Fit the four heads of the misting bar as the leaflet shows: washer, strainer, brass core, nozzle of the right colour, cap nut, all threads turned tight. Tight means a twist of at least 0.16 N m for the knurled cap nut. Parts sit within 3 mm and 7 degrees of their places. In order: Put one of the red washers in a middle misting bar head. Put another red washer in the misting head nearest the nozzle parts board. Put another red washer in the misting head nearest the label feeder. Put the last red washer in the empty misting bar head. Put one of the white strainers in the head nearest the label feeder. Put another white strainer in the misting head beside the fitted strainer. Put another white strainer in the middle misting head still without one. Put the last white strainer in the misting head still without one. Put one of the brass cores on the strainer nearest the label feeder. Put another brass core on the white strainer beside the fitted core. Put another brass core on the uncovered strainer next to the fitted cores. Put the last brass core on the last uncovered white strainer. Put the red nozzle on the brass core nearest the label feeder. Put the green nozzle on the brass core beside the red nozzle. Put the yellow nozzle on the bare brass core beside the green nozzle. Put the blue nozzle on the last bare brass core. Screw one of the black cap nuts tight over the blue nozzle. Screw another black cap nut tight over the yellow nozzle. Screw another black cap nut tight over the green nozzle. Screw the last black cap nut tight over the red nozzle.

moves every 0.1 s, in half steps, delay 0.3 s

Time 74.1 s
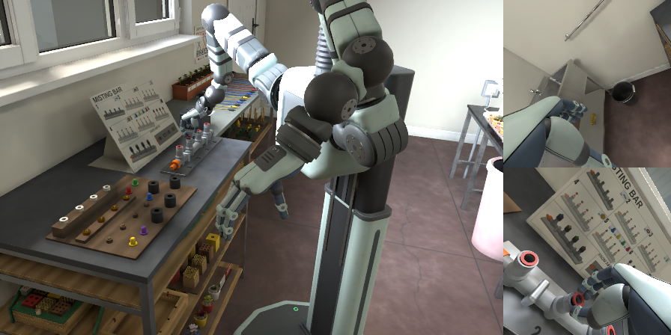C525 R448639610496600502408496539019t512523605i520554605m505554605r492534552e476530578 L505579372500600499591500541080t513510603i518411604m503411605r489410602e537502438

Rr500500502
R504496500
R502486498t500499500r500500501
R500472494
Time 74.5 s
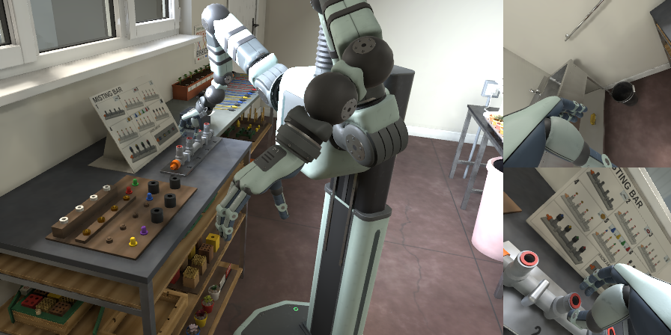C525 R448639610496600502408496539032t512517605i520562606m505562605r492534554e476530578 L505579372500600499591500541080t513510603i518411604m503411605r489410602e537502438

R488458477500494500500
R476454456500488500500
R461466433500482500500
R451486416500478500500
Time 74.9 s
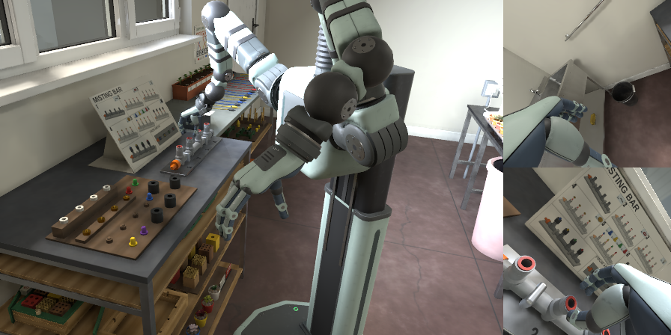C525 R447635609496600502408496538034t513516605i520563606m505562605r492534555e477528576 L505579373500600499591500541080t513510603i518411604m503411605r489410602e537502438

R447496410500476500500
R447498410500476500500
R447498412498476500500
R447498410498474500500
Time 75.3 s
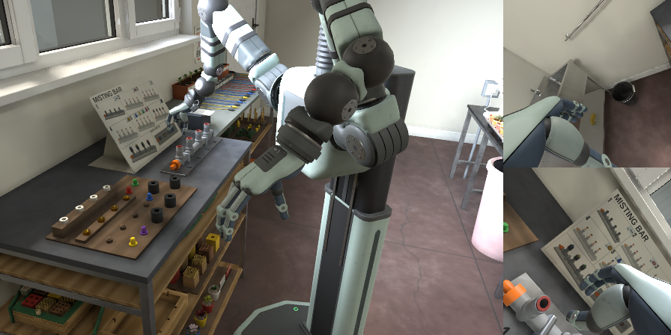C525 R438630593496600501403496524034t513516605i520563606m505562605r492534555e475522566 L505579372500600499591500541080t513510603i518411604m503411605r489410602e537502438

R447502410500474500500
R447506410500476500500
R447508410500476500500
R447510410500476500500
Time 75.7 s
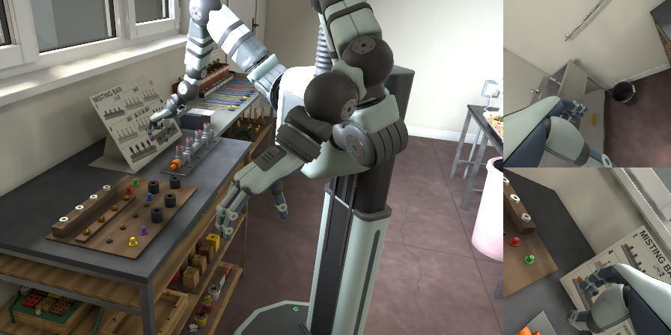C525 R425630573496600500400496505034t513516605i520563606m505562605r492534555e470521555 L505579372500600499591500541080t513510603i518411604m503411605r489410602e537502438

R447512412500476500500
R447514412500476500500
R449516414500476500500
R449516414498476500500
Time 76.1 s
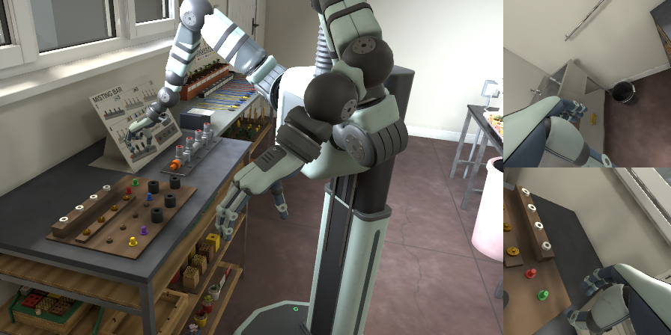C525 R413632553497600500401497486034t513516605i520563606m505562605r492534555e465524544 L505579372500600499591500541080t513510603i518411604m503411605r489410602e537502439

R454516423498480500500
R463518435500482500500
R474526452500486502500
R484532471500492502500
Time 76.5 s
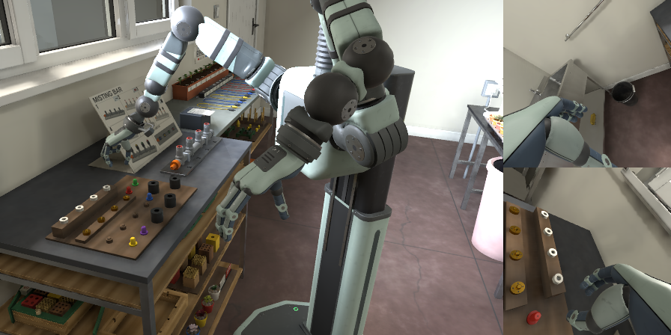C525 R401636534498600499405498469034t513516605i520563606m505562605r492534555e461530535 L505579372500600499591500541080t513510603i518411604m503411605r489410602e537502439

R493528489
R500520498
hold
R502500500
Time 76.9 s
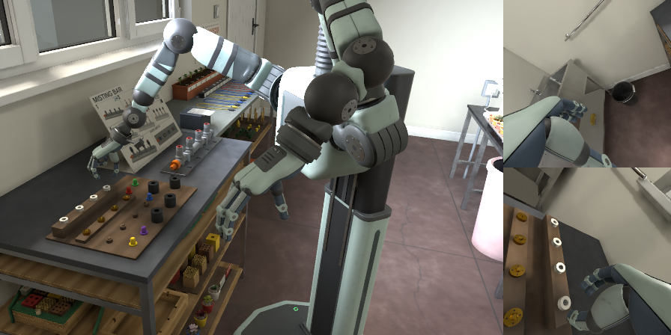C525 R395643524498600499408498461034t513516605i520563606m505562605r492534555e457537531 L505579372500600499591500541080t513510603i518411604m503411605r489410602e537502439

hold
hold
R502510500t500502500i500498500m500499501
R500522500t500504500i500495500m500496501
R500524500i500498500m500499500r500500499
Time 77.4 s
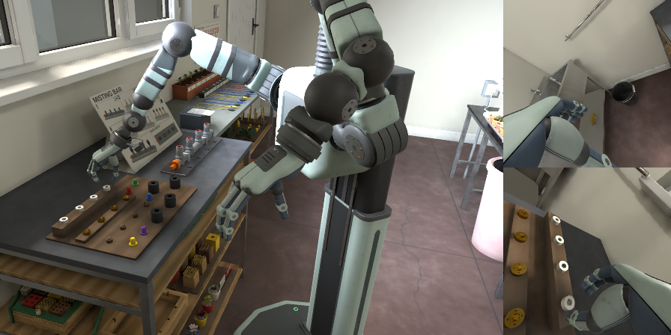C525 R395645524497600499408497461034t513516605i520563606m505562605r492534555e455540531 L505579372500600499591500541080t513510603i518411604m503411605r489410602e537502439

R502522502t500501500i500498500m500499500r500500501
R502516502t500501500i500498500m500498500r500500501
R502512500t500502500m500497500r500500499
Rt500501500m500499500r500500499
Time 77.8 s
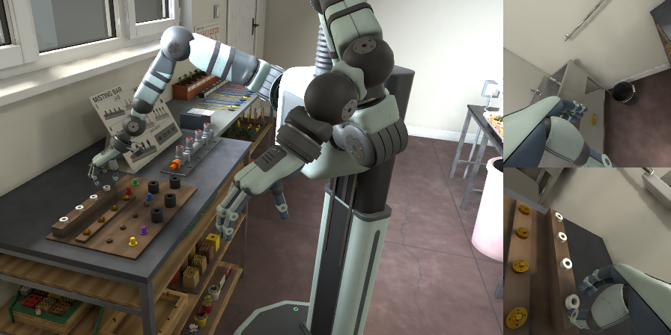C525 R395649524498600499408497461028t513519605i520559606m505560606r492534555e454543531 L505579372500600499591500541080t513510603i518411604m503411605r489410602e537502439

Rt500502500m500499500r500499500
Ri500501500r500500501
hold
Rt500503500i500497500m500498500
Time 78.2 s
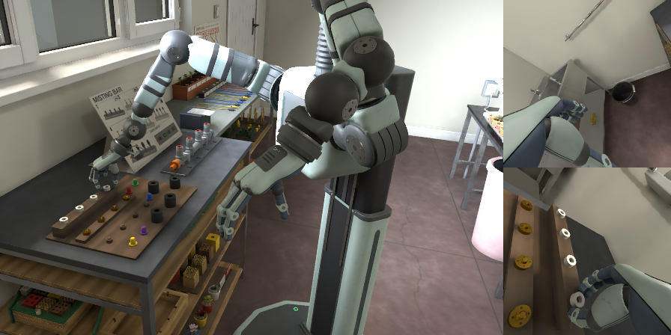C525 R395651524497600499408497461026t513519605i520558606m505558605r492534555e453545531 L505579372500600499591500541080t513510603i518411604m503411605r489410602e537502439

R502502500500498500500t500506500i500494500m500495500
R502500500500496500500m500494500
R502500502500496500500t500507500i500494500m500494500
Rt500508500i500494500m500494500
Rt500505500m500494500
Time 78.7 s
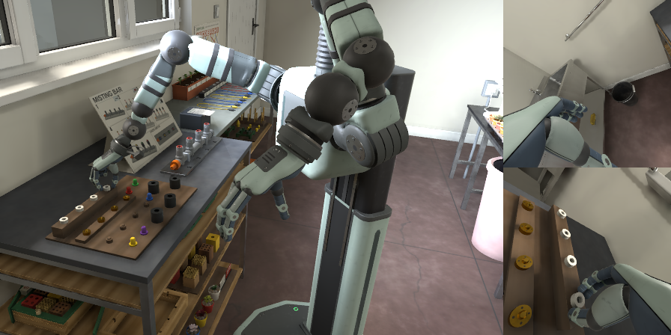C525 R395651524498600499408498460022t512520605i520554606m505555606r492534556e453545531 L505579372500600499591500541080t513510603i518411604m503411605r489410602e537502438

Rt501506498i500497499m500498499
R502500502t501511497i499496498m500497498r500500498
Rt501516495i499495497m500495496
Ri499494498r500500497
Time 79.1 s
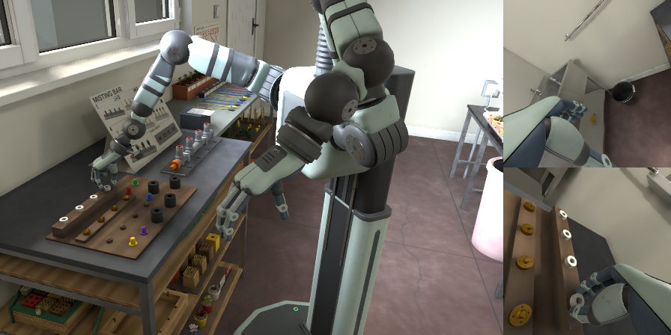C525 R395651524498600499409498459015t512522606i520551606m505550607r492534556e453545531 L505579372500600499591500541080t513510603i518411604m503411605r489410602e537502438

Rt501515496i499493498m499494498
Rt501512497m499495499r500500498
Rt501510498i498493498m500496499r500500498
Rm500496498r500500498
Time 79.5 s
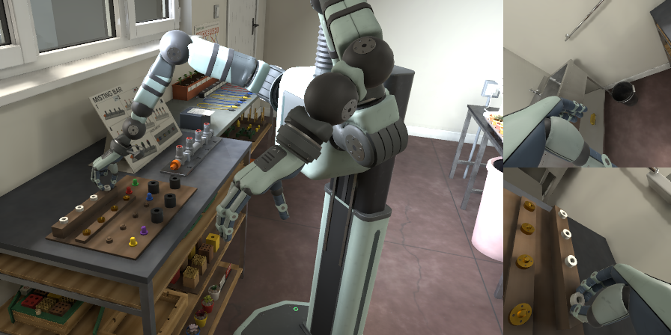C525 R395651524498600499409498459013t512525605i521551606m506550605r492534553e453545531 L505579372500600499591500541080t513510603i518411604m503411605r489410602e537502439

R502498500r500500498
R502496500r500500498
R502484500
R502466500
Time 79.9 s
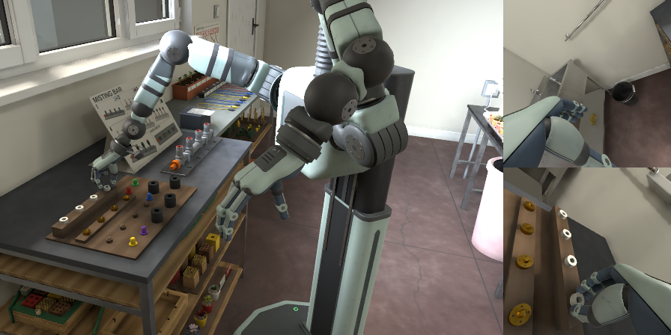C525 R395651524498600499409498459013t512524605i520551606m505550605r492534551e453545531 L505579372500600499591500541080t513510603i518411604m503411605r489410602e537502439

R504442504i499494498r500501498
R509426511500504500500
R523434540500510500500
R538452571500516500500
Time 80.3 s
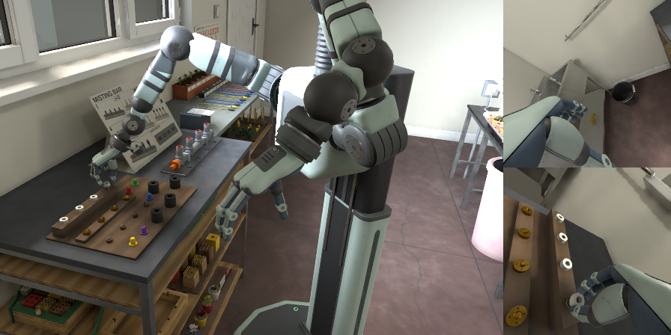C525 R395646524498600499409498459013t512524605i520551606m505550605r492534549e454542531 L505579372500600499591500541080t513510603i518411604m503411605r489410602e537502439

R547470589498520500500
R550480594500522500500
R550486594500522500500
R549484592500522500500
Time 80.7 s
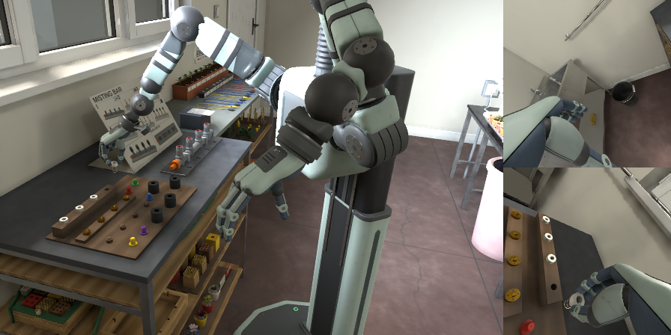C525 R401633536497600500406497467013t512524605i520551606m505550605r492535547e460530535 L505579372500600499591500541080t513510603i518411604m503411605r489410602e537502439

R550484594500524500500
R550484594500524500500
R552486594500522500500
R552486594502522498500
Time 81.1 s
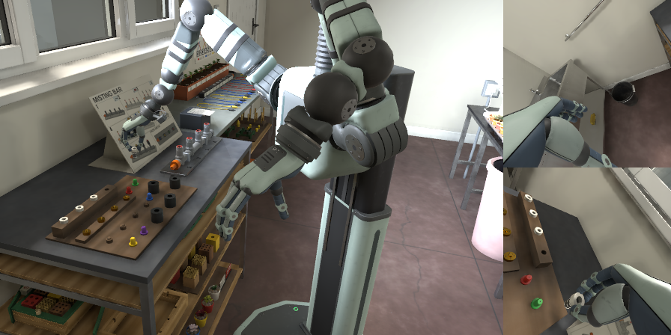C525 R411630557497600500401497484013t512524605i520551606m505550605r492535547e465524546 L505579372500600499591500541080t513510603i518411604m503411605r489410602e537502438

R550486594502522498500
R550488594500522500500
R552490594500522500500
R552490594500522500500
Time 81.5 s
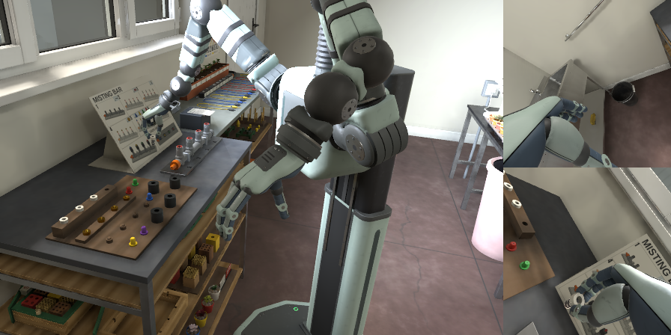C525 R422627578498600500400498502013t512524605i520551606m505550605r492535547e471521556 L505579372500600499591500541080t513510603i518411604m503411605r489410602e537502438

R552490594502522500500
R550492596502522500500e511512535
R550492594500522500500e496522526
R552492594500524500500e500522528
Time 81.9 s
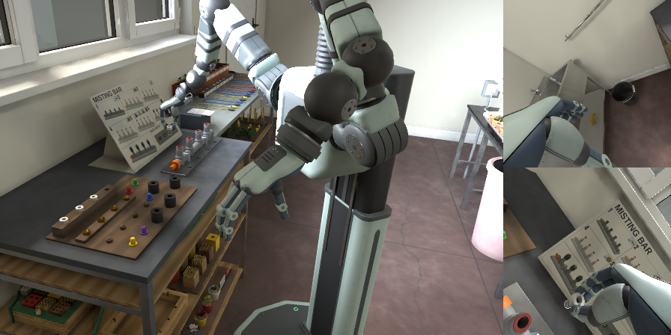C525 R433625600498600500402498519013t512524605i520551606m505550605r492535547e476521566 L505579372500600499591500541080t513510603i518411604m503411605r489410602e537502438

R552492594502524500500e509520535
R552492594502522502500e503528536
R549492592500522500500e503532536
R549494592500522500500t501511497m500497499r500501500e505534538
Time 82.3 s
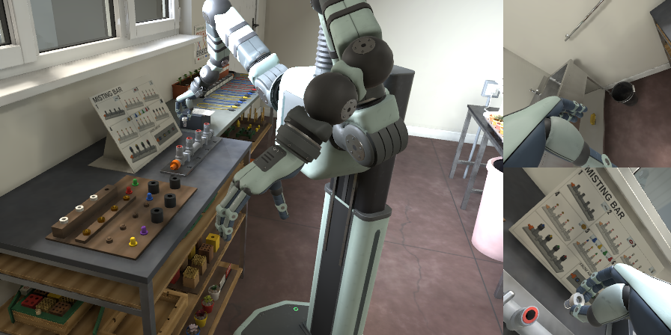C525 R444624621498600501407498536013t512524605i520551606m505550605r492535547e478524573 L505579372500600499591500541080t513510603i518411604m503411605r489410602e537502438

R545494585502520500500e505536536
R540496571502518500500e509530531
R530508554500514500500
R523522536500508502500
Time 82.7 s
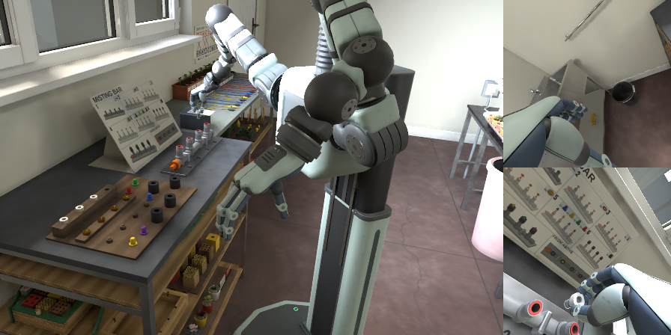C525 R454623642498600501414498551013t512524605i520551606m505550605r492535547e479531581 L505579372500600499591500541080t513510603i518411604m503411605r489410602e537502438

R514524519502504502500
R507520507502502500500
hold
hold
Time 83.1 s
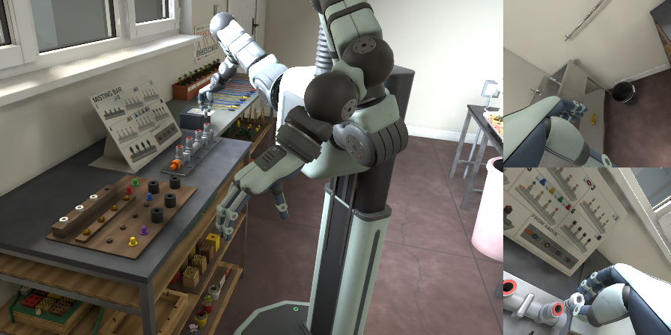C525 R460626653498600501419497558013t512525605i520551606m505550605r492536547e482537588 L505579372500600499591500541080t513510603i518411604m503411605r489410602e537502438

R502498498
hold
R502500500
R502510500
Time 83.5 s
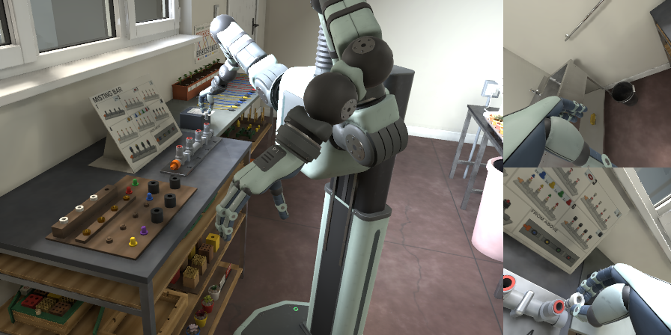C525 R460628653498600502419497559013t512525605i520551606m505550605r492536547e482539589 L505579372500600499591500541080t513510603i518411604m503411605r489410602e537502438

R502520498
R504522498
R504522500
R502520500
R502514500
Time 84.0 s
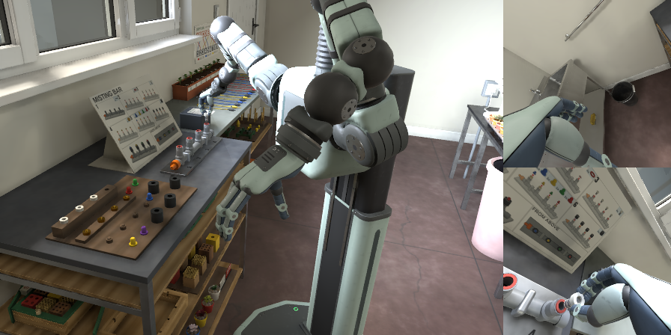C525 R460630653498600502419497559013t512525605i520551606m505550605r492536547e482540590 L505579372500600499591500541080t513510603i518411604m503411605r489410602e537502438

hold
hold
R502498498
hold
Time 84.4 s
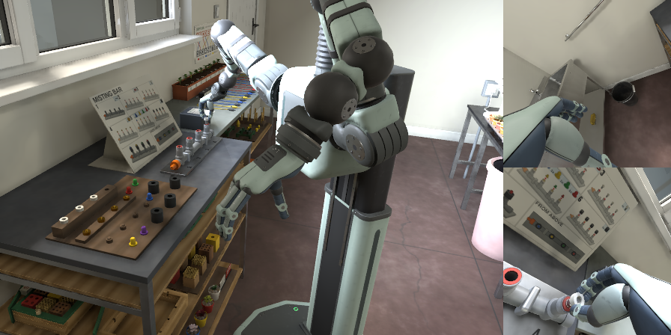C525 R460635653498600502419497559013t512525605i520551606m505550605r492536547e482543592 L505579372500600499591500541080t513510603i518411604m503411605r489410602e537502438

R502500500
R502508500
R504518500
R502520500
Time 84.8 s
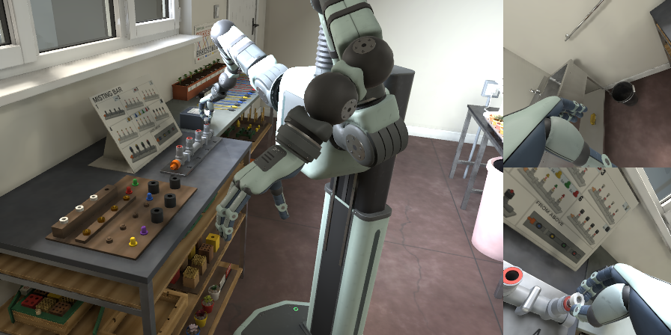C525 R460635653498600502419497559013t512525605i520551606m505550605r492536547e482543592 L505579372500600499591500541080t513510603i518411604m503411605r489410602e537502438

R502514500
R504506498
Rt502512497i499493498
R502504500t502513496i499492497
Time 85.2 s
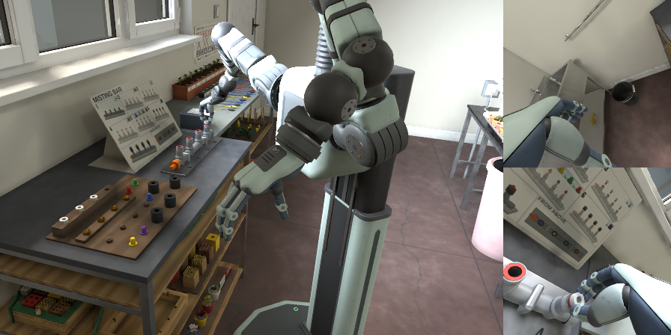C525 R460639653498600502419497559013t512524605i520551606m505550605r492536547e482545593 L505579372500600499591500541080t513510603i518411604m503411605r489410602e537502438

Rt502514496i498491497m500496498r500500499
Rt501511497i499494498m500497499
R502502498498498500500t501504500i499498500m500499500r499500500
Rt500499500i500501500m500501500r500500501
R504502500500498500500i500501500m500501500
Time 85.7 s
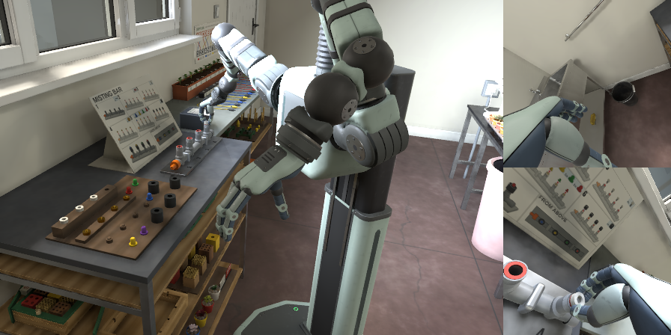C525 R460639653498600502419497558013t512525605i520550605m505549605r492536547e483546593 L505579372500600499591500541080t513510603i518411604m503411605r489410602e537502438

Rt500499500i500501500m500502500
Ri500501500
Rt500497500i500503500m500503500
Rt501494499i500508499m500507500r500499502
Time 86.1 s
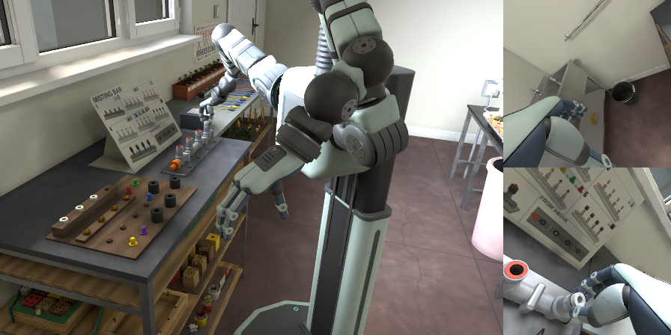C525 R460639653498600502418497557016t512523605i520552606m505550605r492536548e483546594 L505579372500600499591500541080t513510603i518411604m503411605r489410602e537502438

Rt501492499i500511499m500510500r500499504
Rt501495499i500508500m500509500r500498505
R502498498t500498500r500499505
R502496498m500502500r500499504
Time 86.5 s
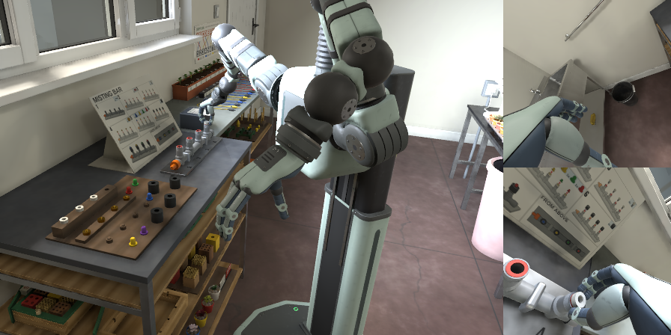C525 R460640653498600502418497557025t512519605i520557605m505556605r492535549e483546594 L505579372500600499591500541080t513510603i518411604m503411605r489410602e537502438

R502484498
R500470494t500501500
R490460475500496500500
R478456452500492500500
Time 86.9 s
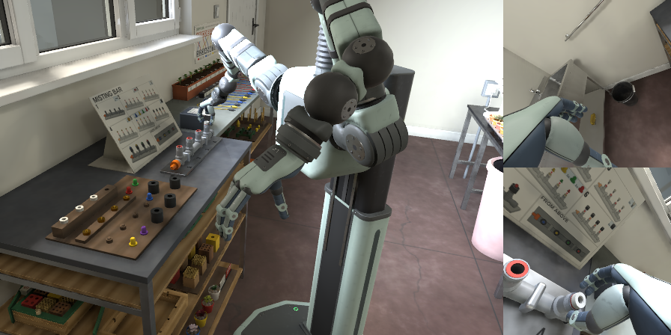C525 R460639653498600502418497557035t513515605i520563605m505563605r492534555e483546594 L505579372500600499591500541080t513510603i518411604m503411605r489410602e537502438

R468472428500488500500
R461492411500484500500
R456500405500482500500
R456502405498482500500
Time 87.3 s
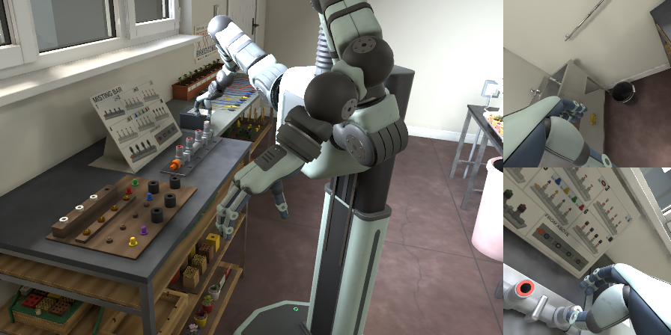C525 R456631646498600502416497554034t513516605i520563605m505563605r492534555e480539588 L505579372500600499591500541080t513510603i518411604m503411605r489410602e537502438

R456500407498484500500
R456500405500484500500
R456500403500484500500
R456500405500484500500
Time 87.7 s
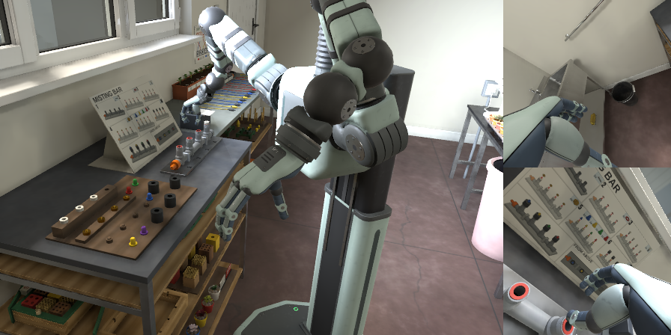C525 R446632625498600501409498542034t513516605i520563605m505563605r492534555e474533578 L505579372500600499591500541080t513510603i518411604m503411605r489410602e537502438

R456502405498482500500
R456502405498482502500
R456502405500484500500
R456502405500484500500
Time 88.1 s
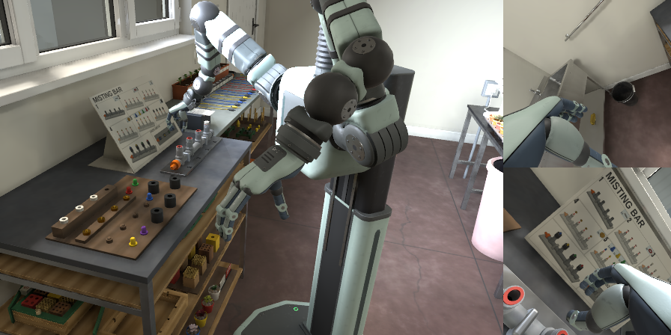C525 R436632604498600501405498530034t513516605i520563605m505563605r492534555e469528566 L505579372500600499591500541080t513510603i518411604m503411605r489410602e537502438

R456502403500484500500
R456502405498484500500
R456504405498482500500
R456504405500482500500
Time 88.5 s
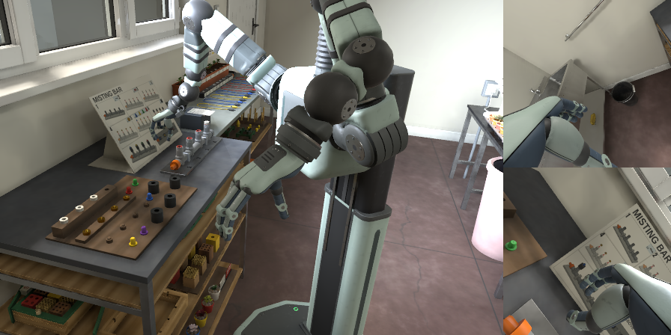C525 R426633582498600501402498518034t513516605i520563605m505563605r492534555e465526553 L505579372500600499591500541080t513510603i518411604m503411605r489410602e537502438

R456504405500484502500
R456504405500484502500
R456504405500484500500
R456506405500482500500
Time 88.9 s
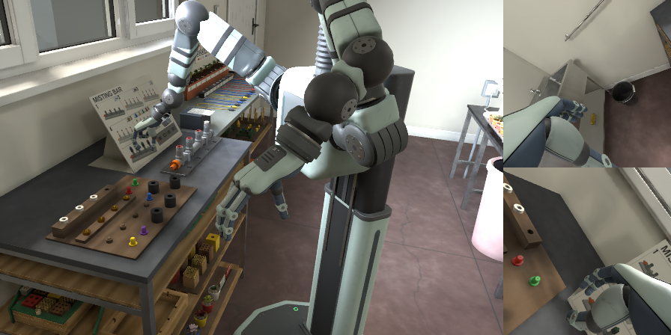C525 R416634561498600500400498505034t513516605i520563605m505563605r492534555e463527540 L505579372500600499591500541080t513510603i518411604m503411605r489410602e537502439

R456506405500482500500
R456506405500484500500
R456506407498484500500
R457504409498484502500
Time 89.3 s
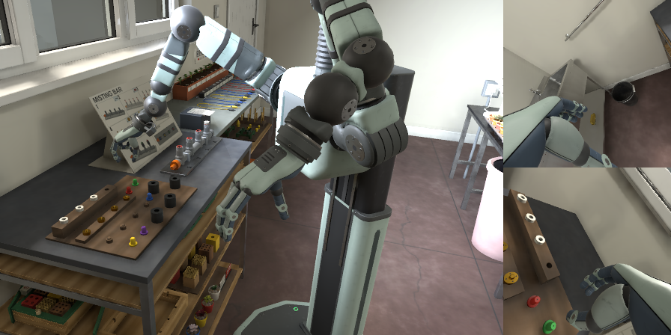C525 R405636540498600500400498491034t513516605i520563605m505563605r492534555e462529527 L505579372500600499591500541080t513510603i518411604m503411605r489410602e537502439

R461506417500484502500
R468510428500486500500
R478518450500490500500
R485528469
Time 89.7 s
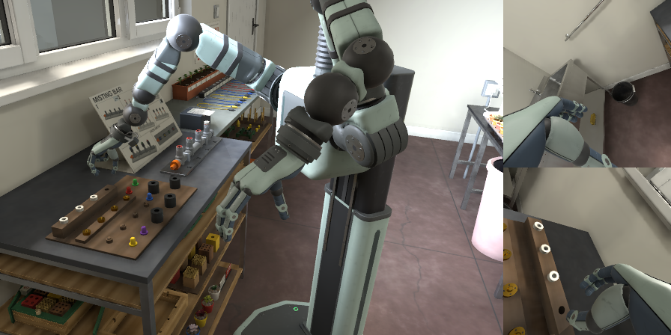C525 R395637519498600500402497479034t513516605i520563605m505563605r492534555e461534518 L505579372500600499591500541080t513510603i518411604m503411605r489410602e537502439

R493528485
R500520496500498502500
R502510500
hold
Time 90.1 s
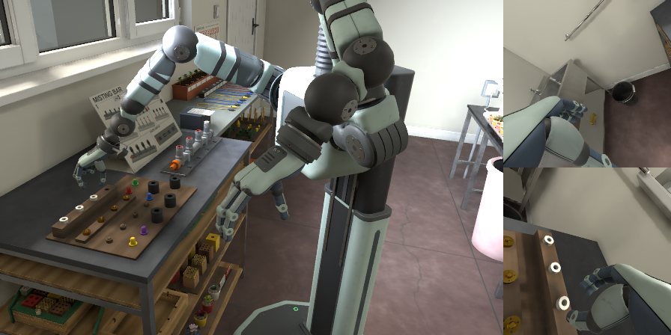C525 R391642509498600500404498474034t513516605i520563605m505563605r492534555e459540513 L505579372500600499591500541080t513510603i518411604m503411605r489410602e537502439

R502498502
hold
hold
hold
R502510502t500504500i500496500m500496500
